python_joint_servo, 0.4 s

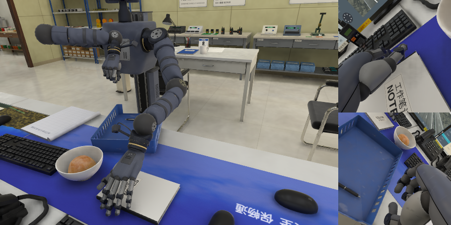R joints 100 -1 -90 129 -117 95 -72, 305 103 192, 0 0 -100, 93 37 0, 9, tips 17 30 106, 18 64 107, 6 43 74, -10 40 66, -21 39 59. L joints 48 36 -31 51 46 -44 -2, 730 435 6, 17 2 -99, -99 -2 -17, 20, tips 69 -88 86, 31 -119 116, 5 -127 123, -20 -120 117, -43 -102 102. Torso joints 623. Camera 1090 787 510, -80 -41 -44, -44 90 -3
right.servo_j([1.751, -0.015, -1.569, 2.253, -2.045, 1.663, -1.257])
right.gripper.move(0.009)
right.move_thumb(0.017, 0.030, 0.106)
right.move_index(0.018, 0.064, 0.107)
right.move_middle(0.006, 0.043, 0.074)
right.move_ring(-0.010, 0.040, 0.066)
right.move_little(-0.021, 0.039, 0.059)
left.servo_j([0.842, 0.633, -0.533, 0.892, 0.810, -0.760, -0.039])
left.gripper.move(0.020)
left.move_thumb(0.069, -0.088, 0.086)
left.move_index(0.031, -0.119, 0.116)
left.move_middle(0.005, -0.127, 0.123)
left.move_ring(-0.020, -0.120, 0.117)
left.move_little(-0.043, -0.102, 0.102)
torso.move(0.623)

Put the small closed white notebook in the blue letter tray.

right.move_thumb(0.017, 0.029, 0.106)
right.move_little(-0.022, 0.040, 0.059)
left.servo_j([0.836, 0.625, -0.532, 0.875, 0.817, -0.741, -0.053])
left.move_thumb(0.069, -0.087, 0.086)
left.move_ring(-0.020, -0.119, 0.117)
left.move_little(-0.043, -0.102, 0.101)
